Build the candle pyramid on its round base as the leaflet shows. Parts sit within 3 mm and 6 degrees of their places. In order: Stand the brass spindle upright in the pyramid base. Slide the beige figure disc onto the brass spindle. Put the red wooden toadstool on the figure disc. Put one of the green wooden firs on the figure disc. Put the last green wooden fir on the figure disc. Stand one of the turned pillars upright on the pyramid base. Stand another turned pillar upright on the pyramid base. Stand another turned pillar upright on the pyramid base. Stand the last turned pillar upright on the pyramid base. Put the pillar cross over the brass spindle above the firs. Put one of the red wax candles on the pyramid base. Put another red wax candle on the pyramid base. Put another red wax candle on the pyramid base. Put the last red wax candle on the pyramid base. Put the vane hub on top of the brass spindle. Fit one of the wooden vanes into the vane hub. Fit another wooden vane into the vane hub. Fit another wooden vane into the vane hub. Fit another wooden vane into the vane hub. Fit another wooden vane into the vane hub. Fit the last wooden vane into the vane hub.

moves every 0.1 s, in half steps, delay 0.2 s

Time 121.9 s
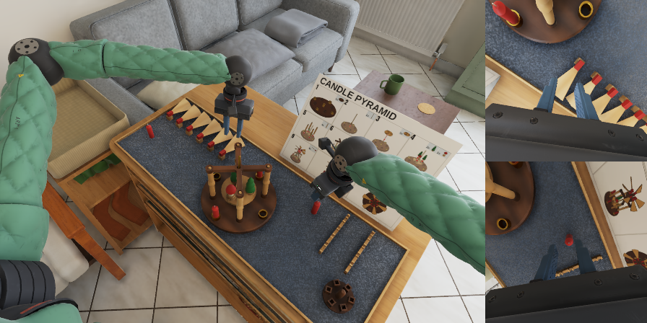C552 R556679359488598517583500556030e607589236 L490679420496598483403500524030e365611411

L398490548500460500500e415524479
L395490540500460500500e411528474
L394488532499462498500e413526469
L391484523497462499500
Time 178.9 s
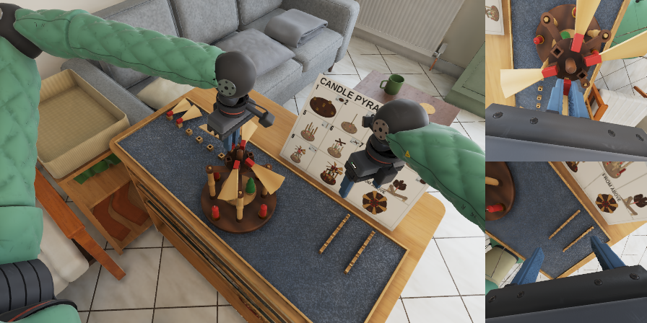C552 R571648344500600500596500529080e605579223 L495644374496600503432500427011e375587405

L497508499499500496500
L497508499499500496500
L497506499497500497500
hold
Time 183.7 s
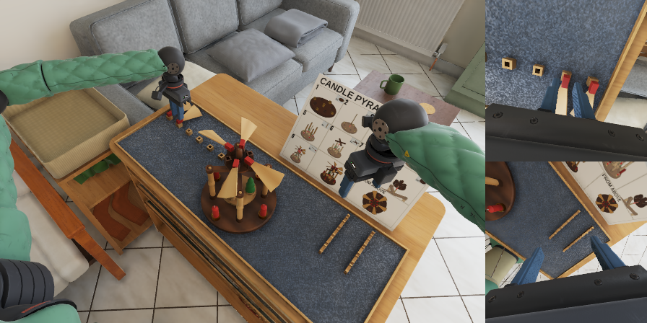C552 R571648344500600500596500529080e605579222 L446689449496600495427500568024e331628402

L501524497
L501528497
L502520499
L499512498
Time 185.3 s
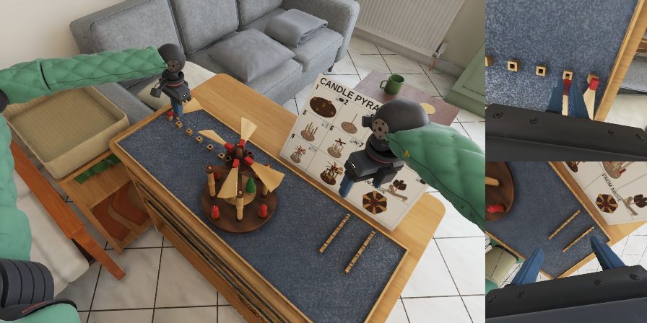C552 R571648344500600500596500529080e605579222 L447681447495600495437501578011e332625402

L522416462496580495500
L522422457496582495500e523480508
L523424455499582496500e524474508
L526428451499580496500e527476509
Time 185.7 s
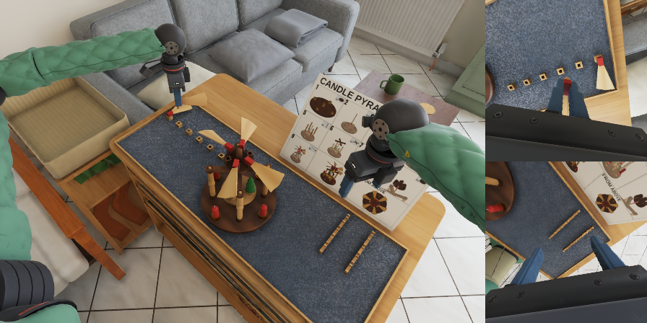C552 R571648344500600500596500529080e605579222 L452663439496600495491504600011e334621403

L530430445499582496500e530480510
L532434443499580496500e534478510
L533440440497580497500e534478510
L535444435497582497500e537478512
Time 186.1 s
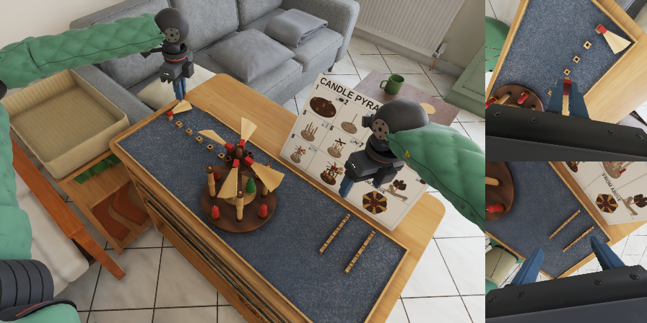C552 R571649344500600500596500529080e605579222 L458649429497600497549504587011e338616403

L536450432499582496500e539482513
L539456429499582496500e544482513
L540462427499582496500e544484513
L540466427499582496500e548484514
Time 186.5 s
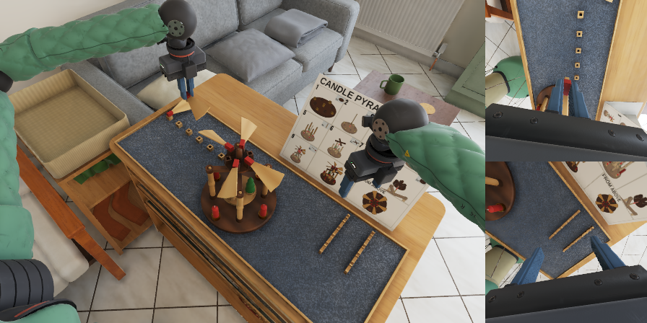C552 R571648344500600500596500529080e605579223 L465640416497600497587504549011e342612405

L541468424499582496500e551488515
L541474424499580498500e553486514
L543478421499580498500e557488514
L543480421499580498500e557490514
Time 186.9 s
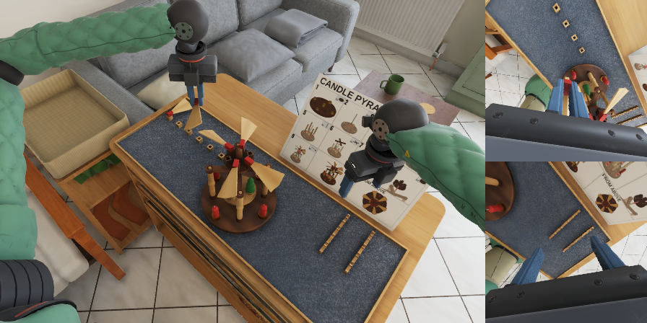C552 R571649344500600500596500529080e605579223 L475632399498600498598502482011e353608408

L542486420499582498500e563492514
L541490422499580498500e563496514
L541494424499578498500e567496513
L541502424499572498500
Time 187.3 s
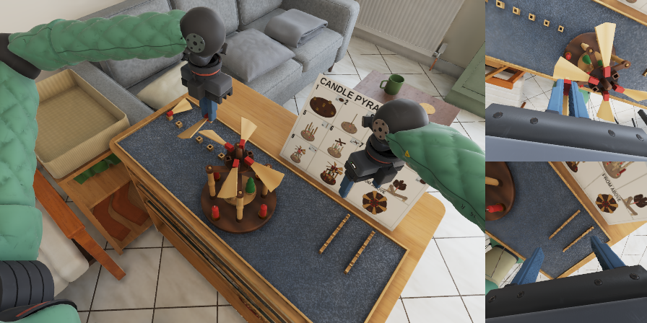C552 R571648344500600500596500529080e605579223 L483630384498600499575501434011e362605409

L537514430499560498500
L529530446499540498500
L518540468499520498500
L505536485499508498500e513518506
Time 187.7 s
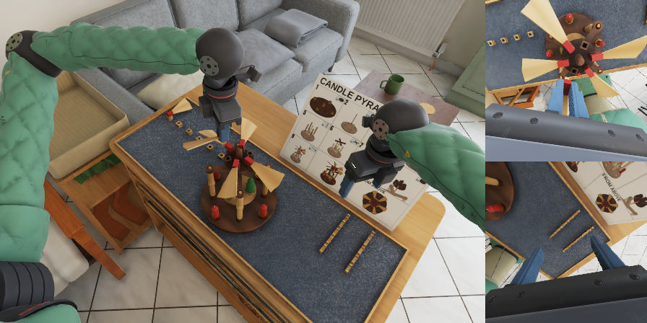C552 R571649344500600500596500529080e605579223 L492633368499600500532500405011e377605412

L500524494
L499510496500500500500
L499504498
hold
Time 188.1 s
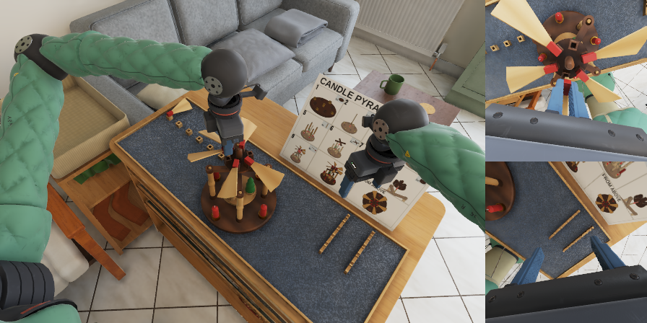C552 R571648344500600500596500529080e605579223 L493640366500600499529499404011e378608413

hold
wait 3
L497498499
hold
hold
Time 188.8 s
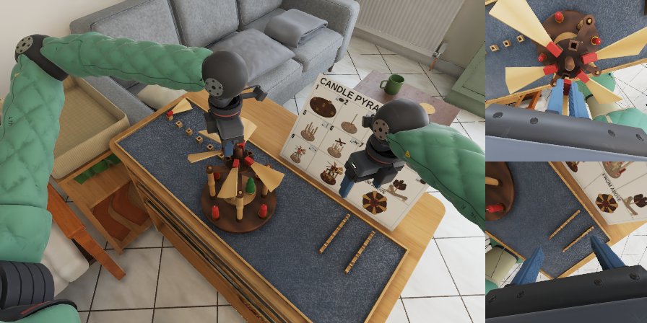C552 R571648344500600500596500529080e605579223 L493640367499600499529500404011e378608413

hold
L499500498
L499504498500502500500
L497506499
L497508499
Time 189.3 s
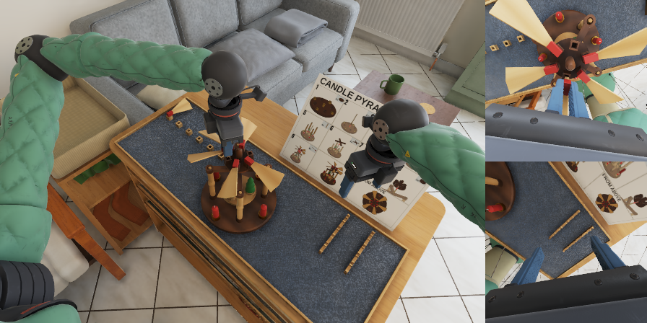C552 R571648344500600500596500529080e605579223 L493641367499600499528499404011e378608413

L499508496
L500508496
L501508497
L499508498
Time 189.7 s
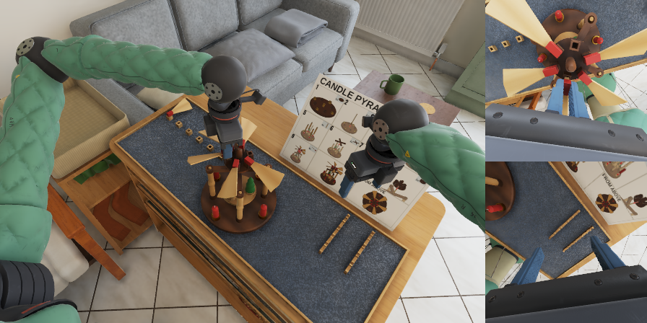C552 R571648344500600500596500529080e605579223 L492643367499600499528499404011e378610413

L499510496
L499510496
L499508496
L499504496
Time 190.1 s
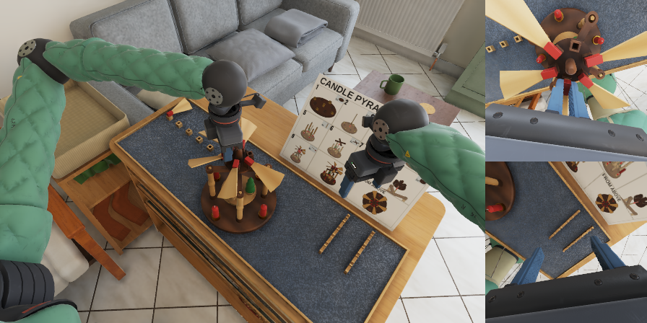C552 R571648344500600500596500529080e605579223 L492645367499600499528499404011e378611414

hold
hold
L499496498501500502513
hold
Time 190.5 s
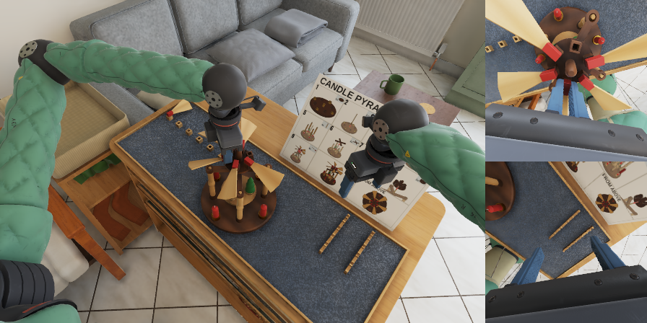C552 R571648344500600500596500529080e605579223 L492647366499600499528499404011e378612414

hold
hold
hold
L499488498
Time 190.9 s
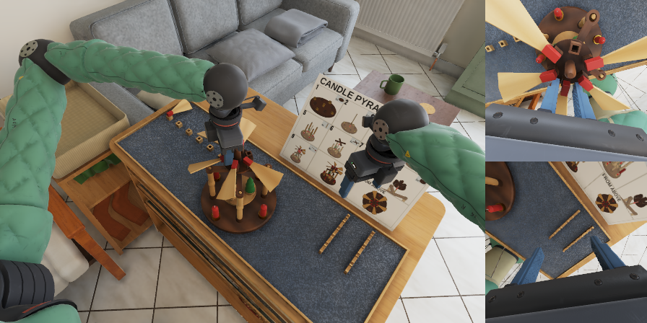C552 R571648344500600500596500529080e605579223 L492646366499600499528500404024e378611414

L499474498e504490499
L499456498e505480496
L499442498e507482497
L494444507e501486497
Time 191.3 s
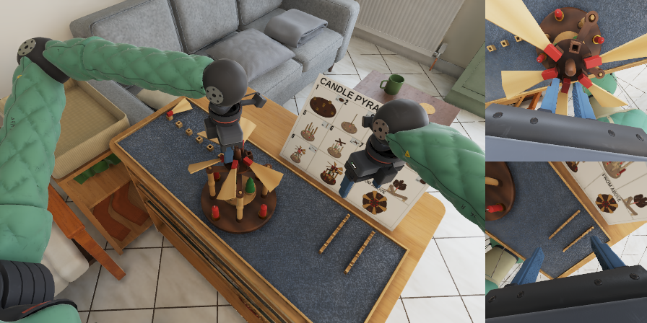C552 R571649344500600500596500529080e605579223 L492643367499600499528500404024e378610413

L488456518e490492497
L476478537499498498500e470510499
L462502557500494500500e451524500
L451520574500474500500
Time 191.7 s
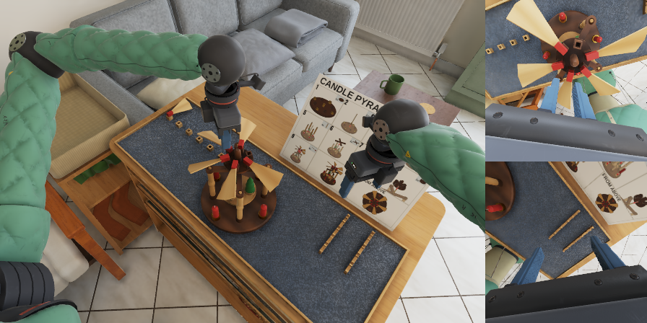C552 R571649344500600500596500529080e605579223 L491633369499600499528500404024e377605412

L449530580501448502500
L451532574501430502500
L460528563501422502500e450518492
L464526557501420502500e458512491
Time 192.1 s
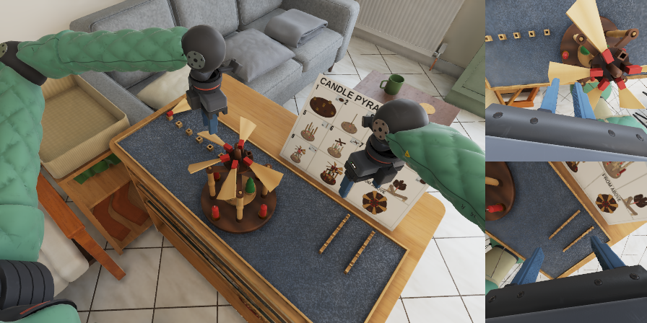C552 R571648344500600500596500529080e605579223 L479639388499600498559500419024e359613411

L464526557501418504500e465516492
L463528555501418504500e467520493
L464528557501418504500e467520493
L465528554501420504500e472518494
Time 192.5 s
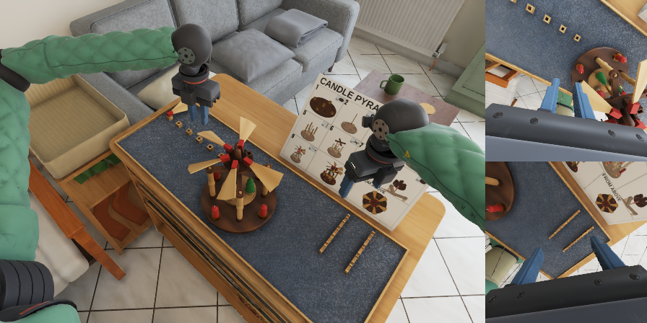C552 R571648344500600500596500529080e605579223 L471646401498600497595501468024e349616408

L463530555503418503500e471516492
L465528554503420503500e476514492
L466528556501418504500e476518494
L465530554501418504500e481516495
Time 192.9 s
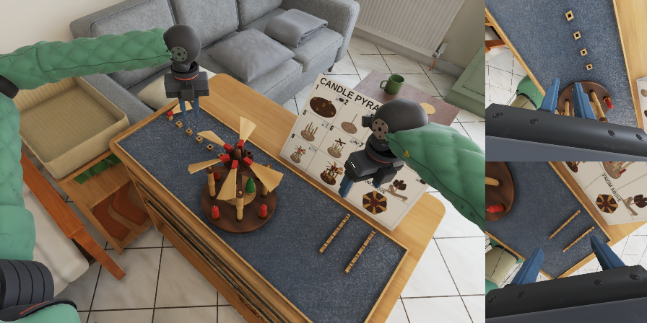C552 R571648344500600500596500529080e605579223 L464652412497600497598503521024e343618406

L463530555503420503500e483514494
L465530554503420503500e485514495
L465530554501418504500e488514496
L465532554501418504500e490514497
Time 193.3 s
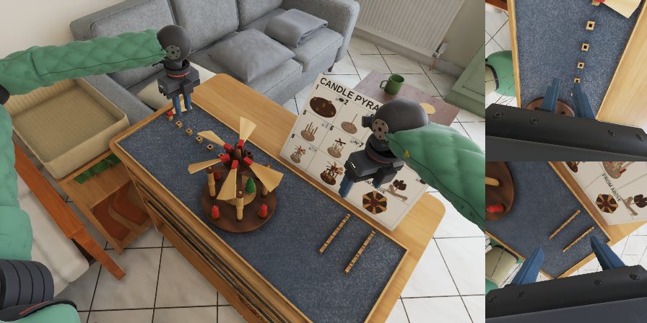C552 R571648344500600500596500529080e605579222 L456660426497600496562505578024e334622403

L465534554504418505500e490514497
L465534554504418505500e493514498
L466532552502420506500e496512500
L466534552502420506500e498512501
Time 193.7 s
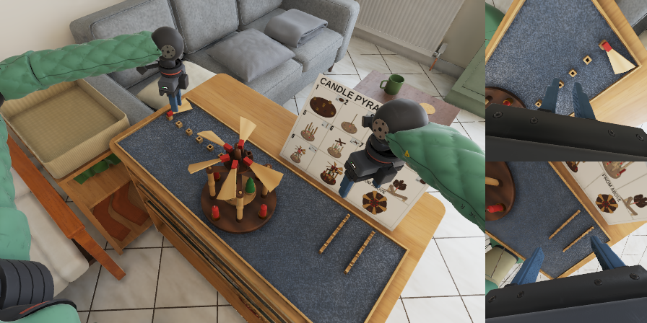C552 R571649344500600500596500529080e605579222 L448668438496600495505505600024e330625401

L466536552504422505500e498512501
L465540554504422505500e498512501
L465544554504428505500
L469548548503446503500
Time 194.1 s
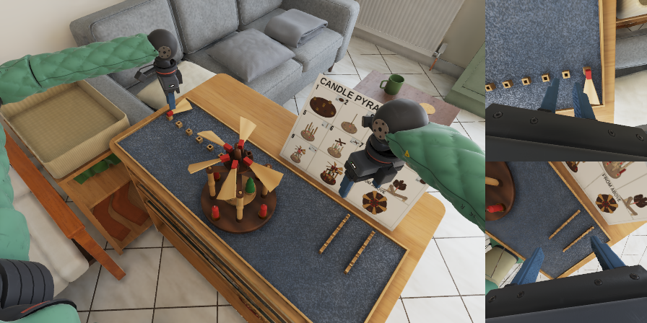C552 R571648344500600500596500529080e605579222 L441677450496600494448503586024e328628400

L478546536503470501500
L486536520503488501500
L495526504
L499510498500500500500
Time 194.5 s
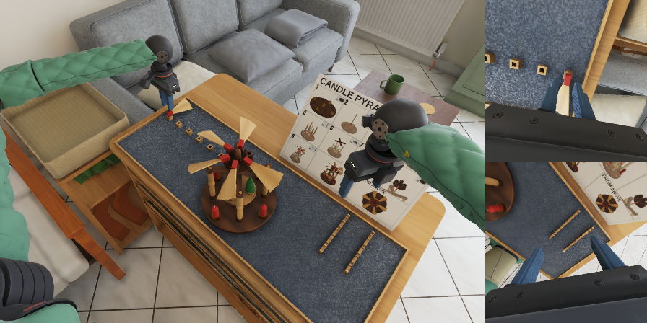C552 R571648344500600500596500529080e605579222 L435687459495600494427500568024e327631400

L500502496
hold
hold
L499496498
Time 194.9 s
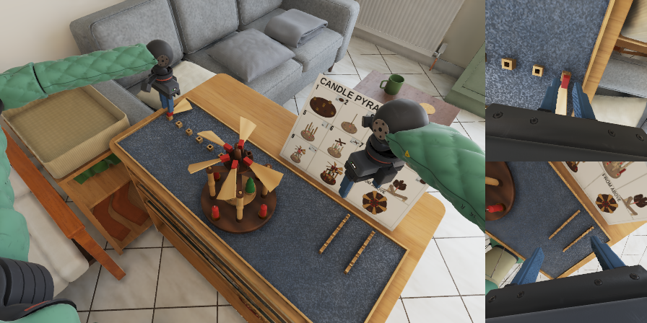C552 R571648344500600500596500529080e605579222 L435689458495600494427500568024e327631400

hold
L499500498
L502512499
L502524499
L502526499502502499500
L501520497
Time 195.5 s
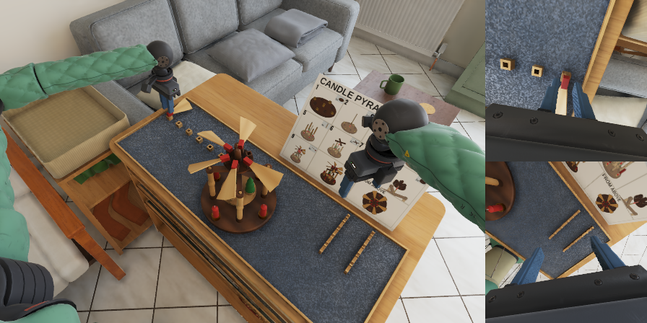C552 R571648344500600500596500529080e605579222 L435691459495600494427500568024e327632400

L499510498500500500500
L499502498500500500476
hold
hold
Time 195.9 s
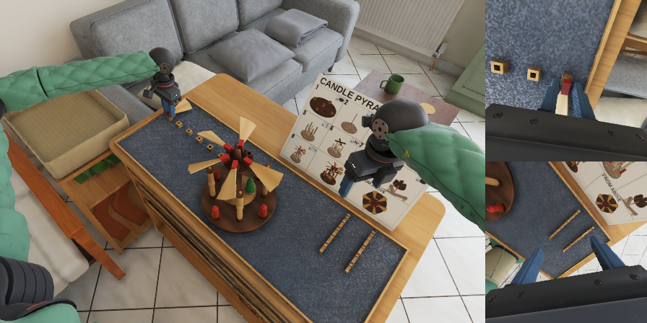C552 R571648344500600500596500529080e605579222 L436696459495600494427500569024e327633401

hold
hold
hold
L501492497
L501478497e513488506
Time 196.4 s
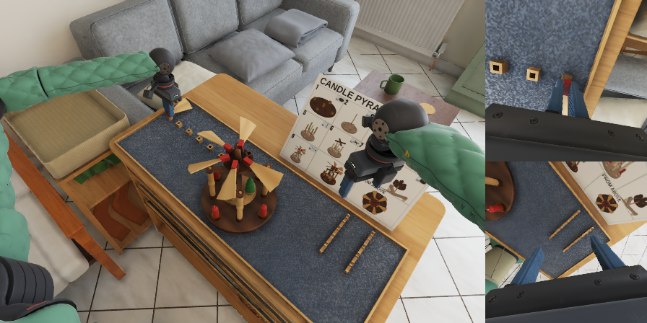C552 R571648344500600500596500529080e605579222 L436696459495600495427500569011e327633401

L500460496
L503436492
L511420483500502500500
L523400472500506500500
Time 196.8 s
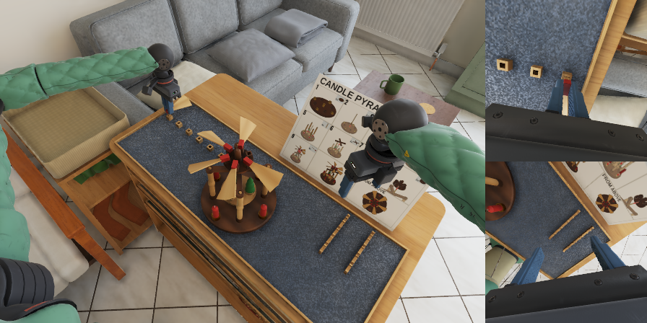C552 R571648344500600500596500529080e605579222 L436689458495600495427500569011e327631400

L534394459501510497500e523468508
L541390450501512497500
L544398442501514497500
L548406436500514496500
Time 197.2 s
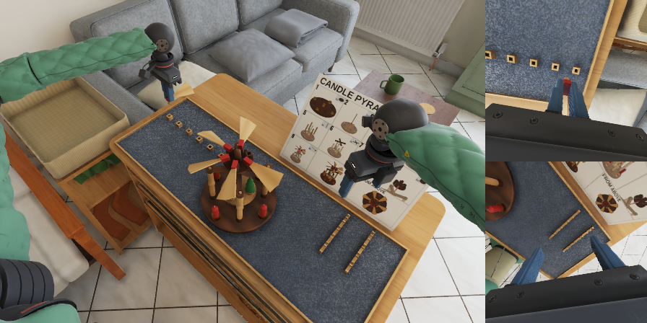C552 R571648344500600500596500529080e605579222 L441670452497600496431501573011e328627401

L553412432500514496500
L557418426501514497500e544462515
L563426420501514497500e549458515
L566434417501514497500e553462516
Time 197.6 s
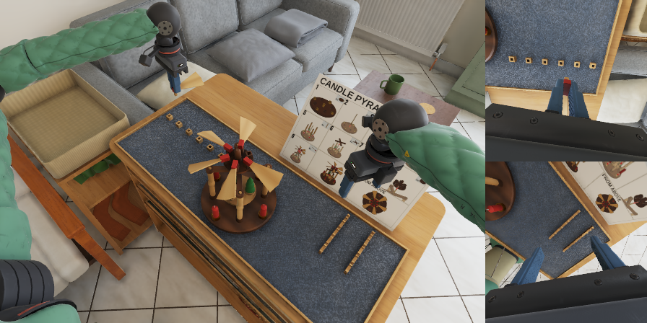C552 R571648344500600500596500529080e605579222 L454648437499600497440501580011e336618403

L569444411500516496500e558468516
L572452408500514496500e562468517
L572460408501514497500e568466516
L575466407503514497500e572464515
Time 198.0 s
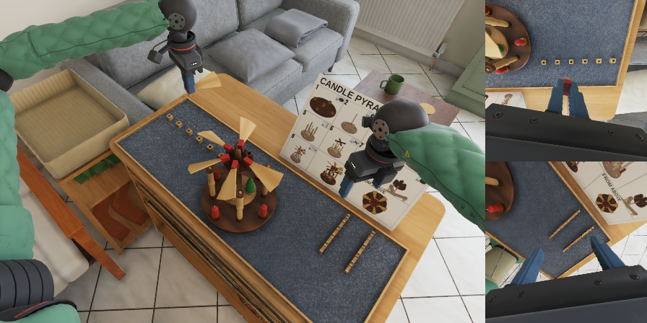C552 R571648344500600500596500529080e605579223 L469636418501600499450502586011e346610405

L576472402503514497500
L577476404500514496500
L578480401500516496500e586470512
L578486401503514497500e589466509
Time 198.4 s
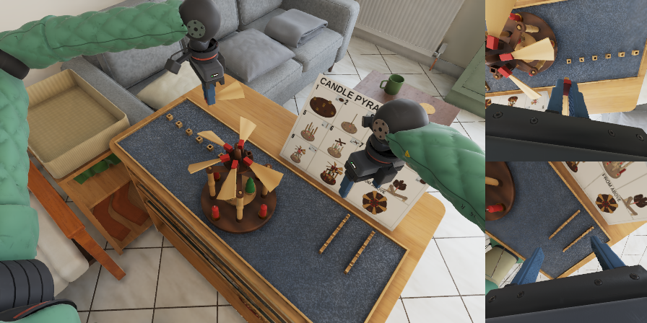C552 R571648344500600500596500529080e605579223 L483631401503600500458501591011e357604407

L575492405503514497500e590472506
L567504412501512497500e584484506
L557518426501508497500e575492505
L538534449501504497500e554504507
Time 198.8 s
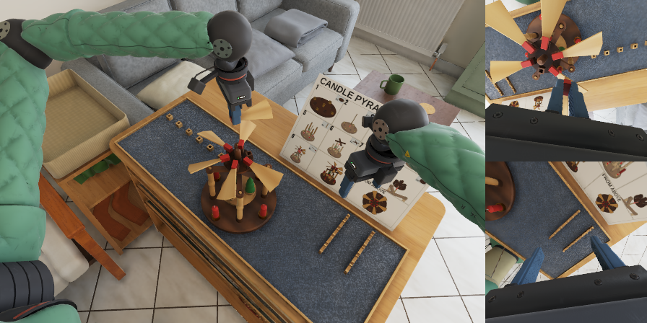C552 R571649344500600500596500529080e605579223 L501630378505600502469500595011e378595409

L519540471499502498500e533518509
L508536486e518520508
L500522496
L497508499
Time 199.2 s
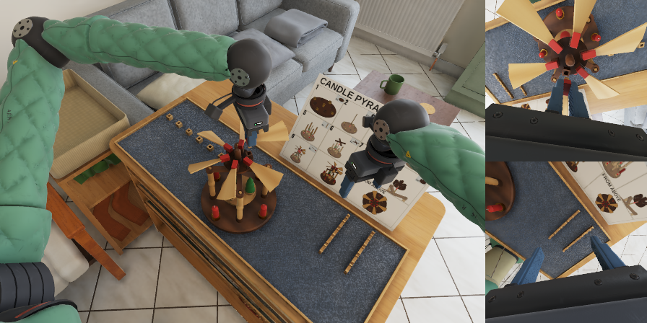C552 R571649344500600500596500529080e605579223 L507637371506600502471500596011e385596410

hold
hold
hold
L497500499
L497504497
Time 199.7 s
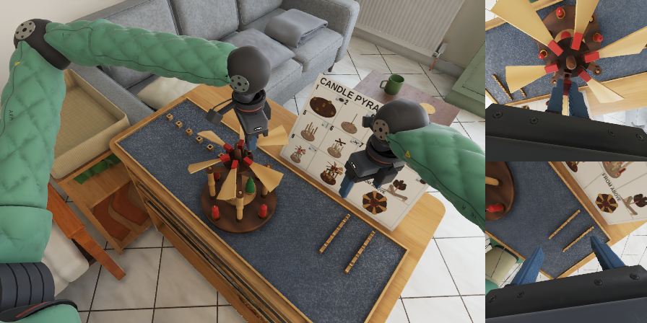C552 R571648344500600500596500528080e605579222 L507639371506600502471500596011e385597410

L497508497
L499510498
L499510498501500502500
L499508498
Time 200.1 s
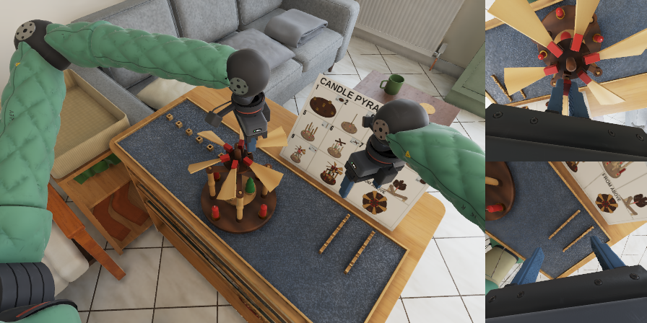C552 R571648344500600500596500529080e605579223 L507641371506600502471500596011e385598411

L501508497499500503500
L501508497498500505500
L502508499
L500508500500500504500
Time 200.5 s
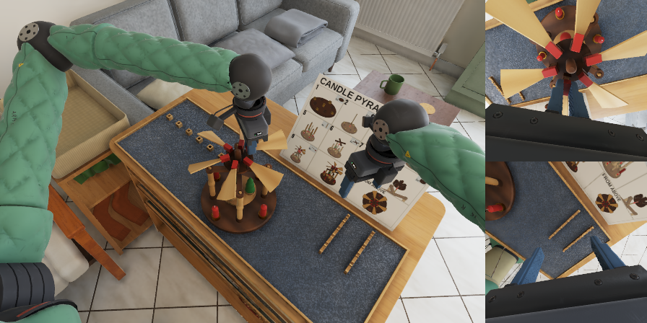C552 R571648344500600500596500529080e605579223 L507644371503600501471500596011e387599411

L499508498500500504500
L501506497500500504500
L501502497
L499500498
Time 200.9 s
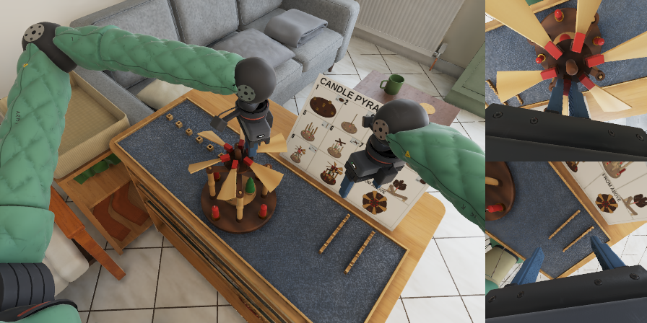C552 R571648344500600500596500529080e605579223 L508646371501600500471500596011e388599411

hold
hold
hold
L499496498500500500513
